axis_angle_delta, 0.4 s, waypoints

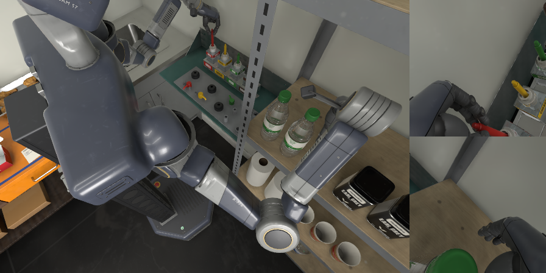R 493 -356 1230, 0 0 -100, 94 34 0, 96, tips 15 -12 123, 21 106 124, 4 106 125, -13 107 122, -28 104 102. L 583 337 1120, 5 3 -100, -92 38 -4, 3, tips 15 -36 125, 24 -54 125, 7 -53 126, -10 -43 56, -22 -42 51. Base. Camera 59 -432 1744, 23 43 -87, 82 -57 -7

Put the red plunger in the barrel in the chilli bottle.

right position: 0.0 0.0 0.0; rotation: -0.13 -0.08 -0.99 0.1
left position: 0.0 0.0 -1.0; gripper: 0.0; thumb: -0.2 -0.9 -0.3; index: -0.1 0.3 -0.1; middle: -0.1 0.6 -0.3; ring: 0.0 0.0 0.0; little: 0.1 0.1 0.0
base: 0.0 0.0 0.0
